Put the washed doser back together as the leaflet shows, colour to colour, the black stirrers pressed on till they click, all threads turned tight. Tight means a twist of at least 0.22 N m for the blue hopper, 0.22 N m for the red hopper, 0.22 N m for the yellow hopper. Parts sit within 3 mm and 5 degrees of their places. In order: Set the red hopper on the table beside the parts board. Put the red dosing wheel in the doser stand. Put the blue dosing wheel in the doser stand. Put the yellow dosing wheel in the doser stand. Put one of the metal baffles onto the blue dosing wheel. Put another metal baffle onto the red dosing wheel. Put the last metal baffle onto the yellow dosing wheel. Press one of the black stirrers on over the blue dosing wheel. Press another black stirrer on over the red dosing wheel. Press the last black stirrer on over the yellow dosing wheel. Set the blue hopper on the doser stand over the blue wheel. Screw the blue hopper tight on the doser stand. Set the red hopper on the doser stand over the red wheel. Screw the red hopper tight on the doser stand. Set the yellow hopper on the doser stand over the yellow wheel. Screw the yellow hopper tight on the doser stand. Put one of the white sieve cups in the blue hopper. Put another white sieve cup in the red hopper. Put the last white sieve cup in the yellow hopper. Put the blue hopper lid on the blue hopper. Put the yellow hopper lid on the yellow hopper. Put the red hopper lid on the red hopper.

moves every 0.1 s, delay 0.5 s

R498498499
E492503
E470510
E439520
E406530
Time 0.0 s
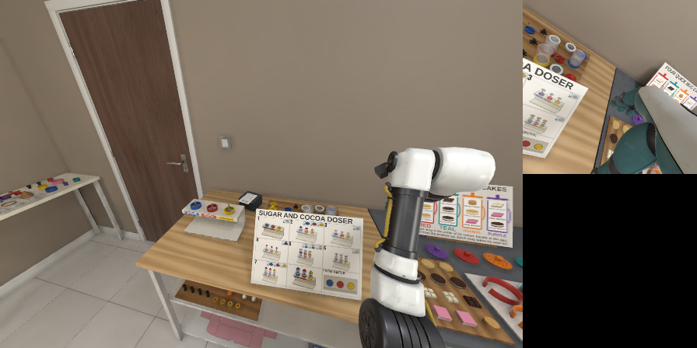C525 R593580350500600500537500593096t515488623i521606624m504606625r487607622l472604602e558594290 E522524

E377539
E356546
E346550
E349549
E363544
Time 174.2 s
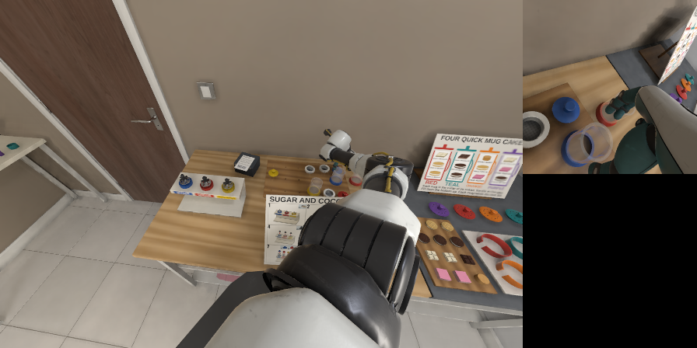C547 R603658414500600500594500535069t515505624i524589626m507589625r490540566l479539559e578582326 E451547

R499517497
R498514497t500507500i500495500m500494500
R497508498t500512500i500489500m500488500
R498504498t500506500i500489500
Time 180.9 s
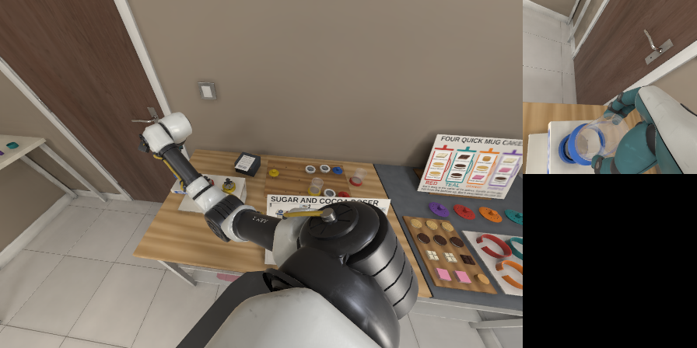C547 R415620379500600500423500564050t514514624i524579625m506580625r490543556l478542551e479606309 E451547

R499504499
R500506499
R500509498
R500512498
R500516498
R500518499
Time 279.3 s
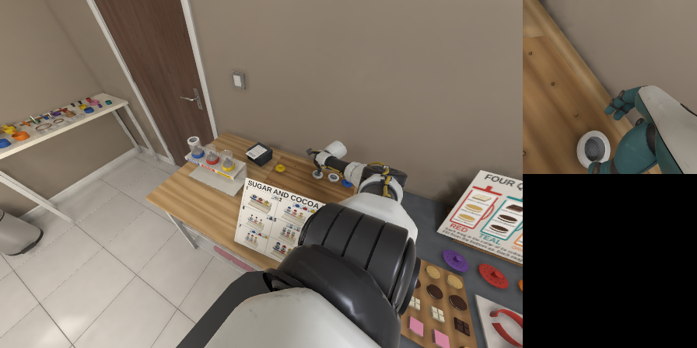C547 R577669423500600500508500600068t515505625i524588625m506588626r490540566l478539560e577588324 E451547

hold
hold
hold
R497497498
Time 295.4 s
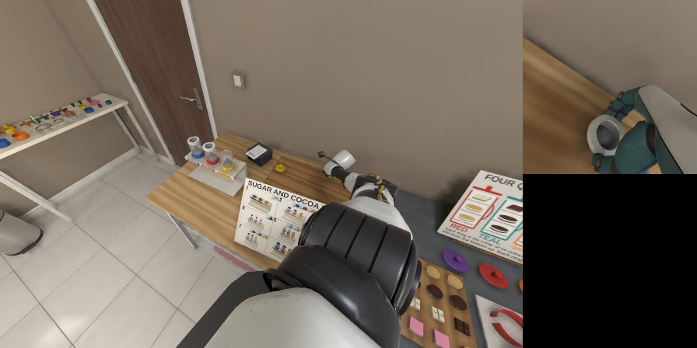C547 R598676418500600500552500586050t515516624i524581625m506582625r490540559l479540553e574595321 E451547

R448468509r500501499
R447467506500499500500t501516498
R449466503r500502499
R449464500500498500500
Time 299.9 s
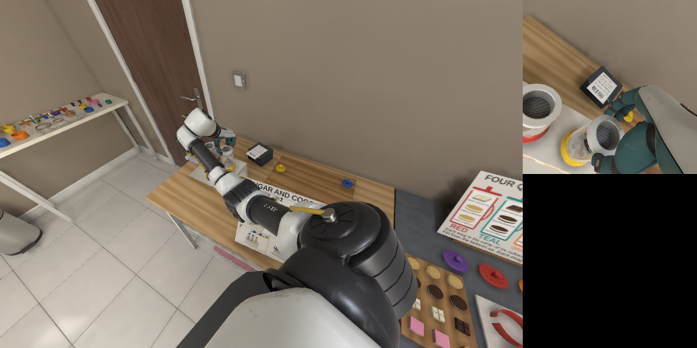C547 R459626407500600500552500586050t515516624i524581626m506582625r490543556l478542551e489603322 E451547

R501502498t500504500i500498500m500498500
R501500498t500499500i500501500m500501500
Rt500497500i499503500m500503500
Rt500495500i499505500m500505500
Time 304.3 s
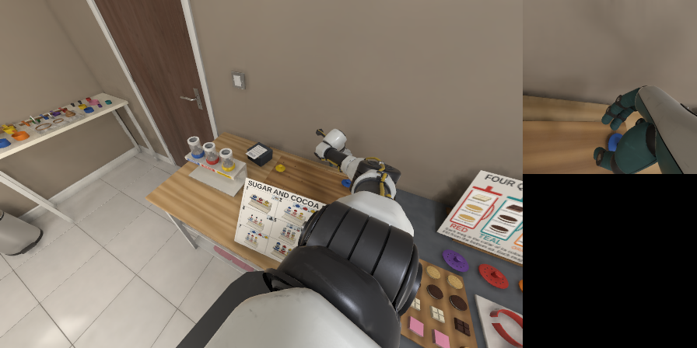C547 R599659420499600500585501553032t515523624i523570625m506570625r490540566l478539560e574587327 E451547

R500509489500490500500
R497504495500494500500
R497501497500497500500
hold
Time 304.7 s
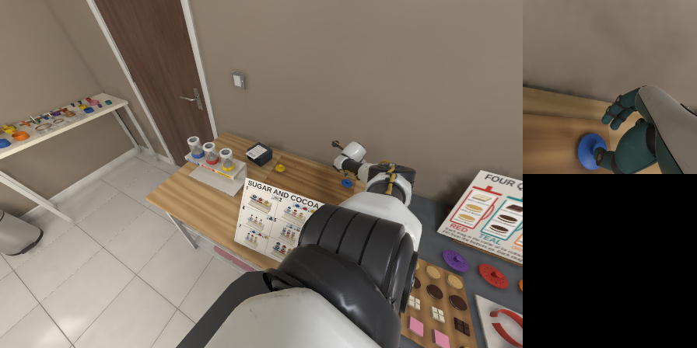C547 R616668411500600500580500560032t515523624i523570625m506570625r490540566l478539560e580585322 E451547

hold
hold
hold
R497496498
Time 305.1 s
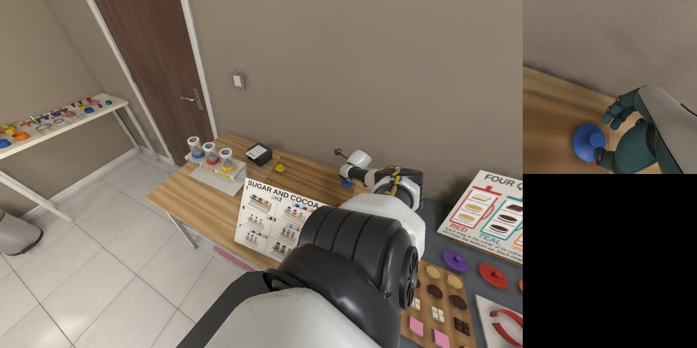C547 R617672408500600500573501569032t515523624i523570625m506570625r490540566l478539560e584585319 E451547

R496496497
R496495497
hold
R497496498500499500500
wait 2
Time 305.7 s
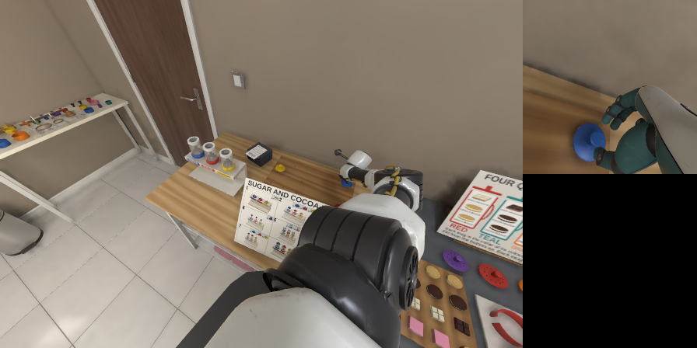C547 R617673408500600500572501569032t515523624i523570625m506570625r490540566l478539560e584585319 E451547

R498500498
R497503499
R497509498
R497511499501500499500
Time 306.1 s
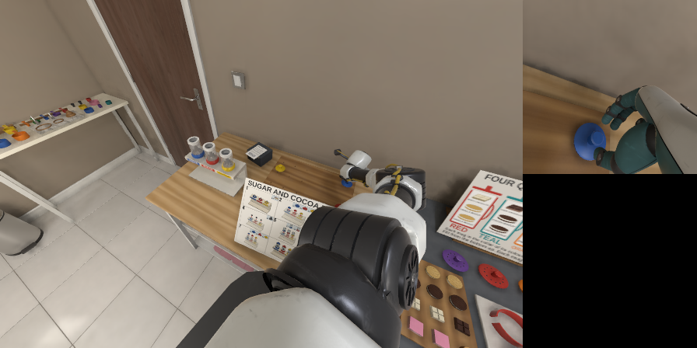C547 R617672407500600500572501569032t515523624i523570625m506570625r490540566l478539560e584584319 E451547

R498512498
R497510498t500505500i500495500m500495500
R497506497
R497503497i500495500
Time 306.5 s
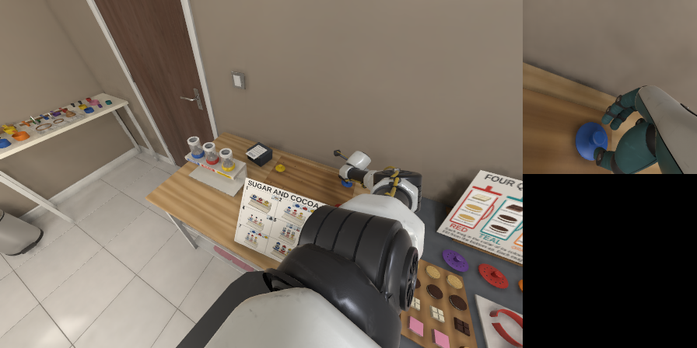C547 R617674408499600500572501570032t515523624i523570625m506570625r490540566l478539560e583586319 E451547

Rt500504500i500495500m500495500
R498497498500500500500t499503500i500495500m500495500
Rt500504500i500495500
Rt500504500i500494500m500495500
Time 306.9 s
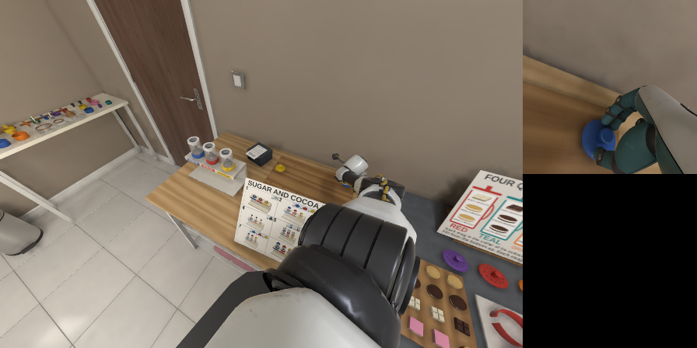C547 R617679408500600500572500570028t515525624i523568626m506568625r490540566l478539560e577594319 E451547

Rt500504500i500495500m500495500
Rt500502500i500494500m500495500
R497497497i500498499m500499499
Rt500507498i500497499m500499499r500500499l501500499
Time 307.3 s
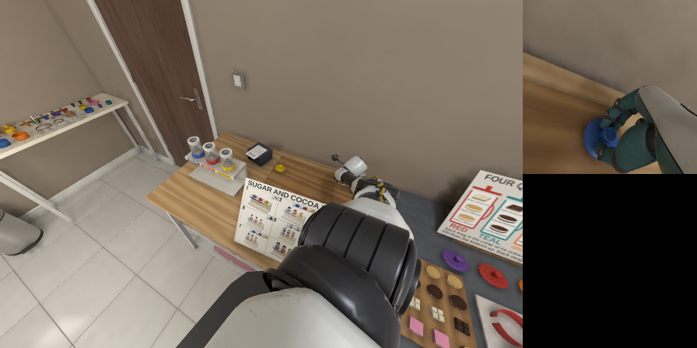C547 R617680408500600500572500570017t515530624i523562626m506562625r490540566l478539560e575596320 E451547

Rt501509497i499498498m500498498r500500497l501500497
R498494497t501512496i499495498m500496498
R498490497t501512496i499494497m500494497r500500497
R497484500i499493498r500500497l501501497
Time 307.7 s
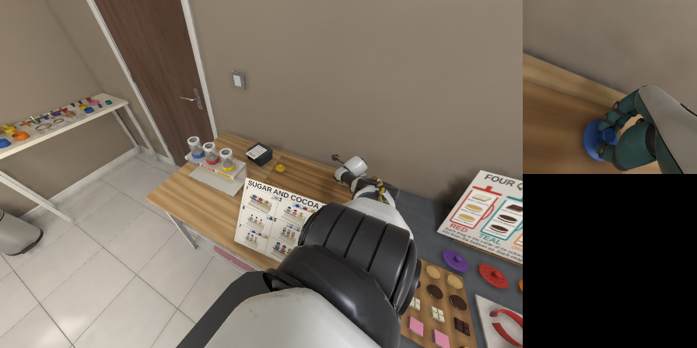C547 R617680408500600500572500570012t515531625i524557626m506558626r490540566l478539560e574596320 E451547

R495480503t501511497
R486477507500499500500r500500497
R472476512500498500500r500500497l500500498
R458479515500497500500
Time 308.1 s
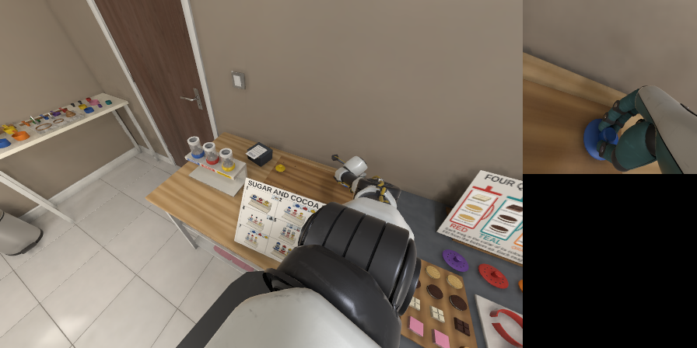C547 R617680408500600500572500570010t515533624i524558625m506559625r490540563l479539557e575596320 E451547

R450484515500496500500
R446488511500495500500r500501498l500501498
R445490508500495500500
R445491504500495500500
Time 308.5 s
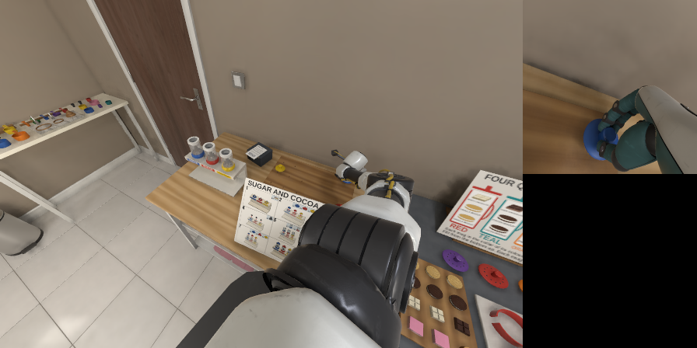C547 R613673410500600500571500570009t515533624i524557625m507558625r490540560l479540554e580590319 E451547

R444490502500495500500t502512497r499501499l500501499
R444487501500494500500
R445484500500494500500
R447482499499493500500r500502499
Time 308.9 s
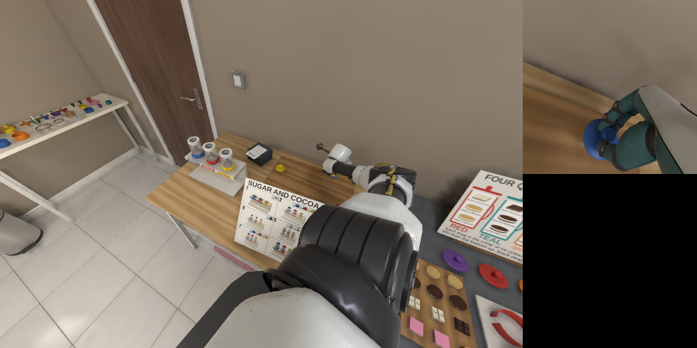C547 R594668416500600500567500574009t515533624i524557625m507558625r490540558l479540552e581586321 E451547

R447478498499493501500
R448475498500492501500
R450472496500492500500
R454472495500491500500
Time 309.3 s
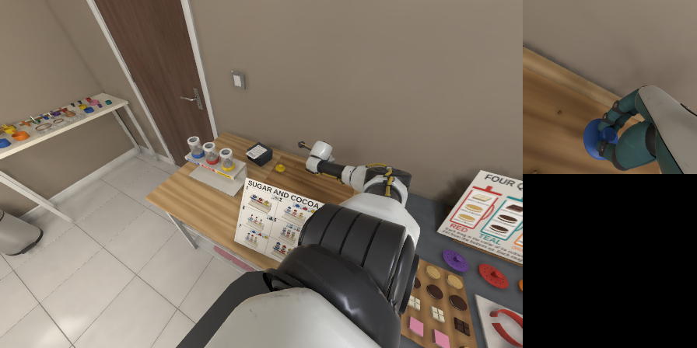C547 R573665417501600501562499579009t516534624i524557625m507558625r490541556l478541551e579588322 E451547

R458473495500492500500
R466476496500493500500
R473481497499494500500
R482486498499495500500
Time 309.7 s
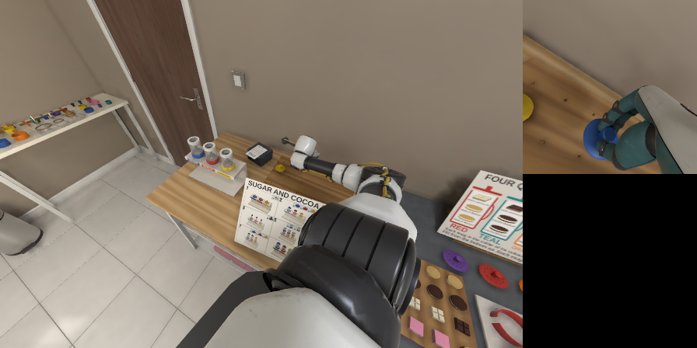C547 R552656416500600500553500585009t516534624i524557626m507558625r490543556l478542551e577589324 E451547

R489491498
R495495498
R498497499
hold
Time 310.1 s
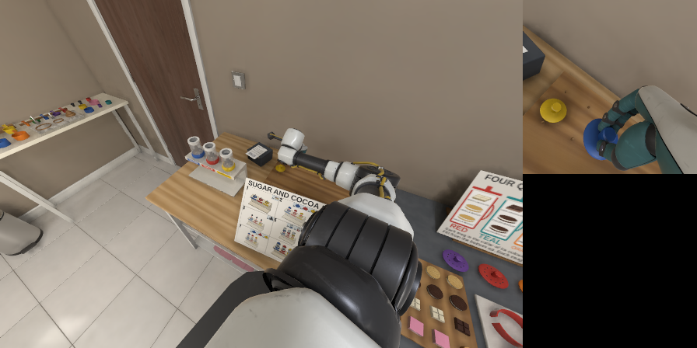C547 R537647415500600501544499590009t516534624i524557626m507558625r490543556l478542551e574590325 E451547

hold
hold
hold
R500500500
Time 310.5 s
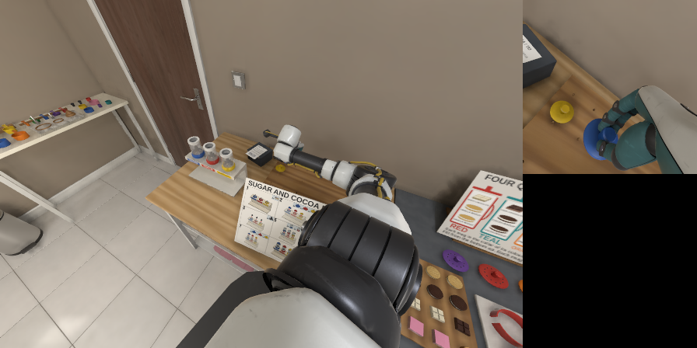C547 R533644414500600500541500591009t516534624i524557626m507558625r490543556l478542551e573591326 E451547

R501500500
hold
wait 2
B501500500
B507502500
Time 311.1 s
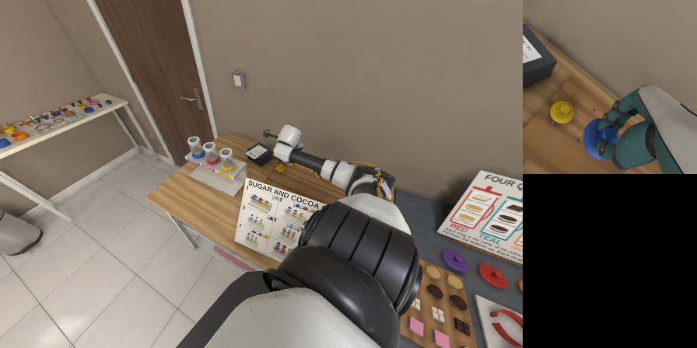C547 R533644414500600500541500591009t516534624i524557626m507558625r490543556l478542551e572591326 E451547

B518504501
B529507502
B538509503
B542510504
B542510503
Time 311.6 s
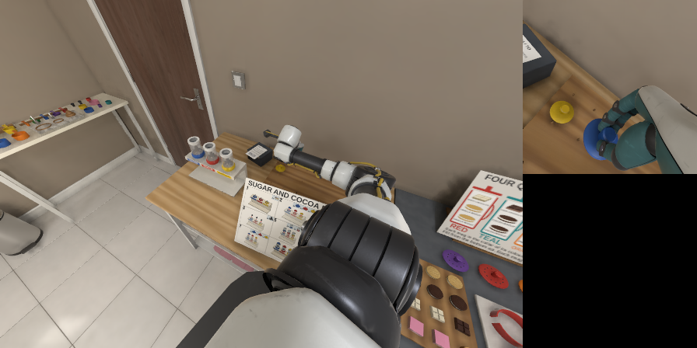C547 R534645415500600500541500591009t516534624i524557626m507558625r490543556l478542551e572591326 E451547

B537509503
B528507502
B517504501
hold
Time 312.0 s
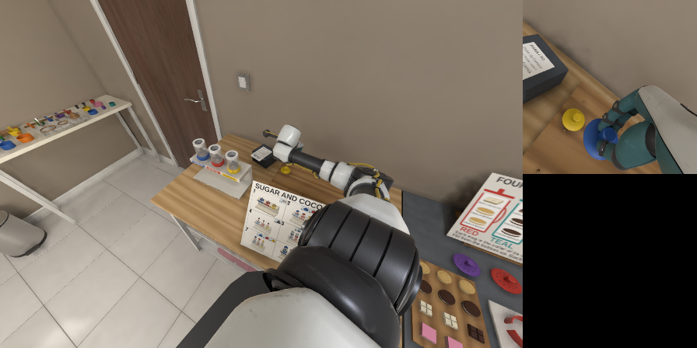C546 R532644415500600500541500591009t516534624i524557626m507558625r490543556l478542551e567593328 E451547

hold
hold
hold
hold
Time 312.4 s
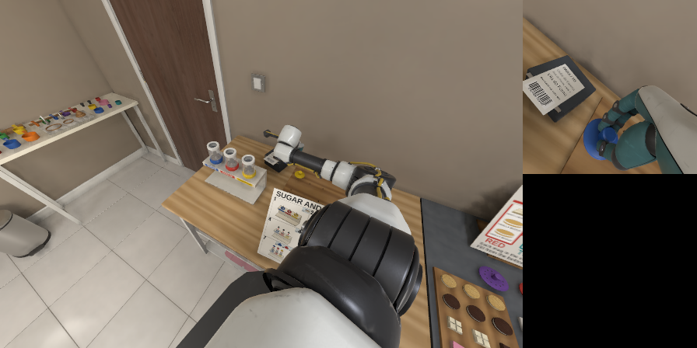C547 R535645414501600499541500591009t516534624i524557626m507558625r490543556l478542551e575591325 E451547

hold
hold
hold
hold
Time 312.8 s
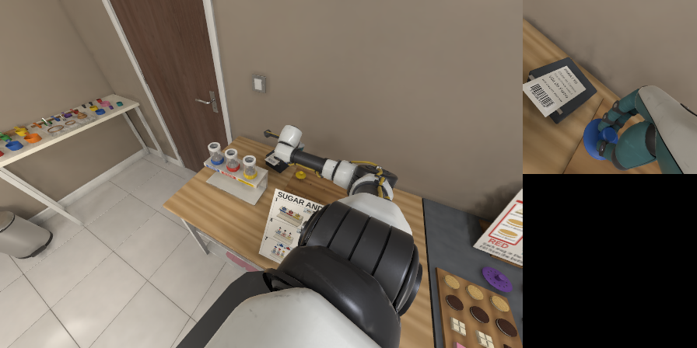C547 R534645415500600500541500591009t516534624i524557626m507558625r490543556l478542551e573591326 E451547

R496493501
R491487503501499500500
R483479507501498500500
R478472509500497500500
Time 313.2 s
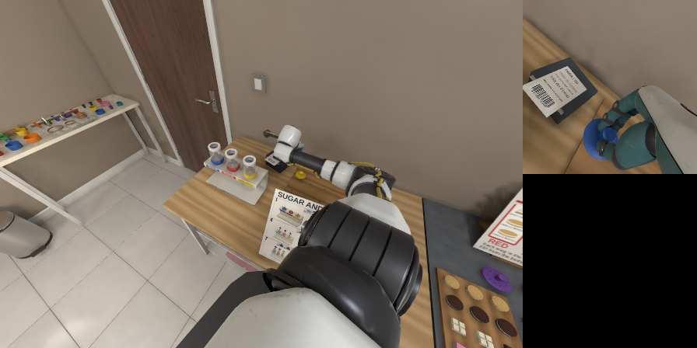C547 R534645415500600500541500591009t516534624i524557626m507558625r490543556l478542551e573591326 E451547

R472463511500496500500
R468457511500496500500
R465454510500494500500
R463455507500493500500
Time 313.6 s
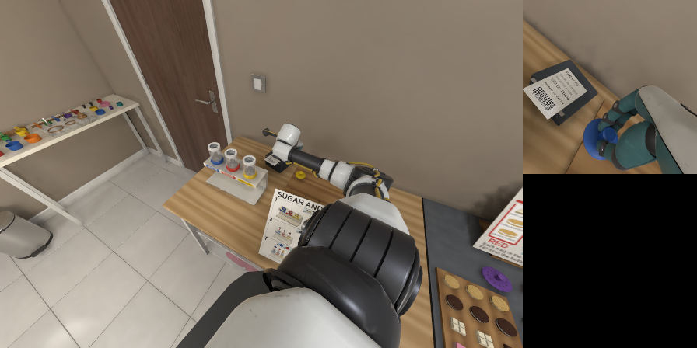C547 R532643415500600500541500591009t516534624i524557626m507558625r490543556l478542551e571592327 E451547

R460458503500491500500
R456461499500490500500
R453468496500489500500i498493497m499495498
R450476493501488499500
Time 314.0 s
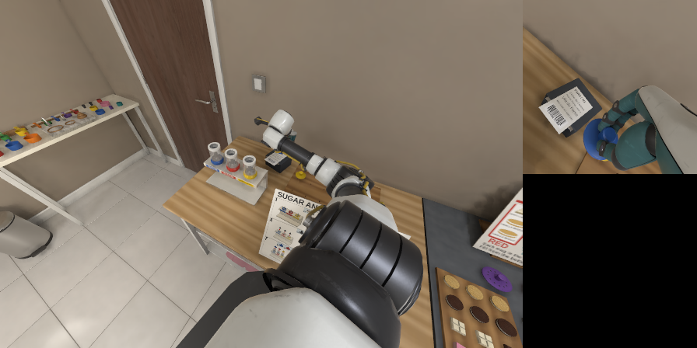C547 R524632419500600500537500593009t516534624i524557626m507558625r490543556l478542551e560597330 E451547

R447485491501487500500
R444491489500486500500
R444497489500486500500
R444502490500486500500
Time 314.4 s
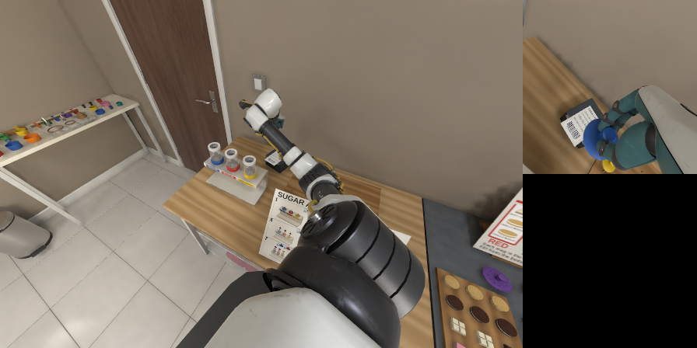C547 R507614421500600500526500597009t516534624i524557626m507558625r490543556l478542551e541600335 E451547

R444506491501487500500
R444509493501488500500
R446511497500490500500
R448514502500491501500
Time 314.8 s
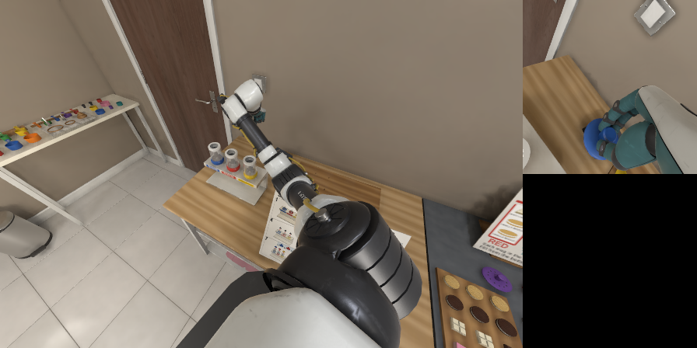C547 R487607418500600500509500600009t516534624i524558625m506558625r490543556l478542551e520601335 E451547

R455517504500492501500
R464519505501493500500
R478517504501496500500
R489514502501498501500
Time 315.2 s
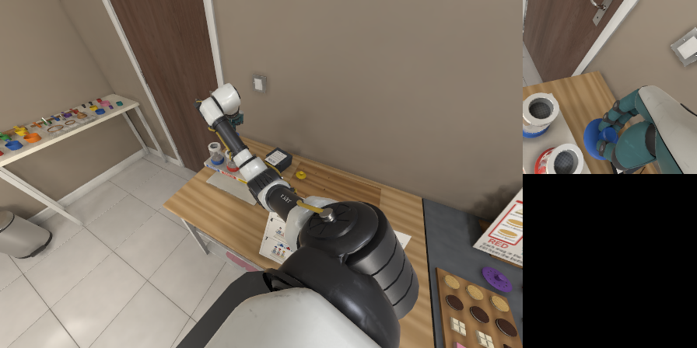C547 R465610415501600500491500600009t516534624i524558625m506558625r490543556l478542551e503601331 E451547

R498508500
hold
hold
hold
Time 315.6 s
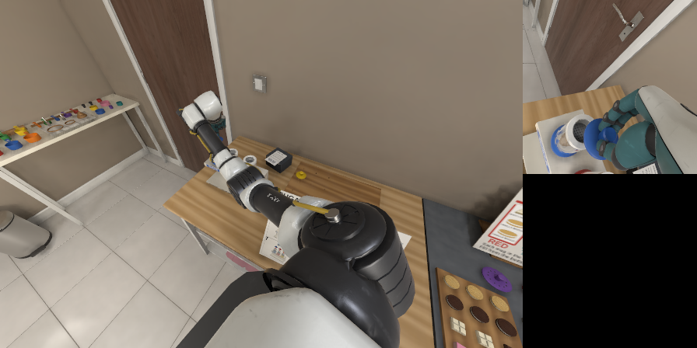C547 R446617417501600499479501598009t516534624i524558625m506558625r490543556l478542551e490596328 E451547

hold
hold
hold
hold
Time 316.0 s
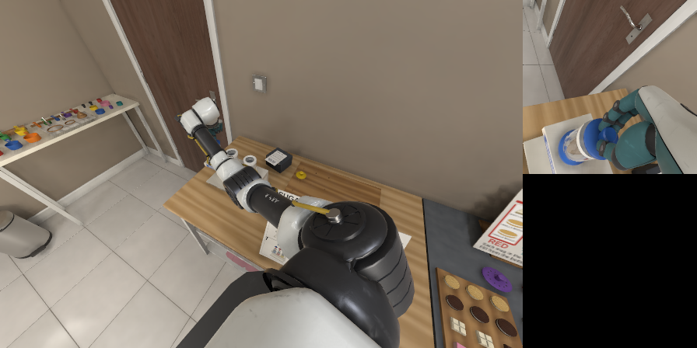C547 R443621417500600500477500597009t516534624i524558625m506558625r490543556l478542551e489596328 E451547

hold
R500499498
R499501499
R499504499
R499505499
R500506498
R500505498t500509497i499494498m500497499
R500503498t500503499i500498499m500499499
R500501498t500499500i500501500m500501500
